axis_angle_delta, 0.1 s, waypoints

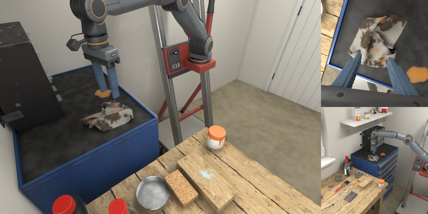R 256 -707 254, 0 0 -100, -97 -26 0, 60. Camera 812 -882 593, -64 47 -61, 61 80 -3

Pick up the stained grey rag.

position: 1.3 -0.9 -0.8; rotation: -0.08 -0.09 -0.99 4.0; gripper: 6.1
